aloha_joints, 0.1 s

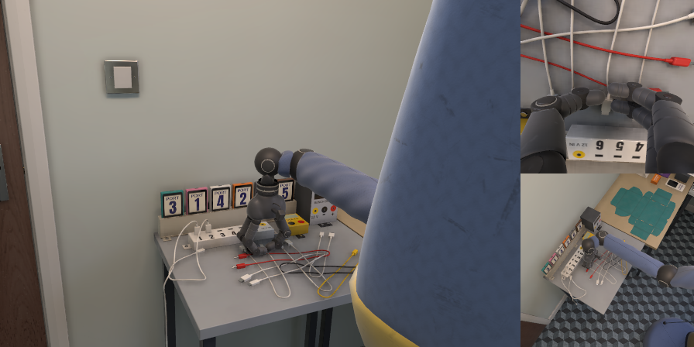R joints 29 10 22 62 -65 -93 -30, 828 -455 2, 0 0 -100, 33 94 1, 5, tips 0 -14 158, 15 10 157, -15 17 160. Torso joints 935. Base. Camera 48 349 602, 67 -67 -31, -70 -72 4
[0.498, 0.168, 0.390, 1.074, -1.126, -1.617, -0.530, 0.03, 0.000, -0.014, 0.158, 0.015, 0.010, 0.157, -0.015, 0.017, 0.160, 0.935, 0.000, 0.000, 0.000]

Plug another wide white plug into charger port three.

[0.501, 0.146, 0.427, 1.098, -1.133, -1.658, -0.521, 0.00, 0.000, -0.007, 0.154, 0.015, 0.007, 0.156, -0.015, 0.006, 0.156, 0.935, 0.000, 0.000, 0.000]
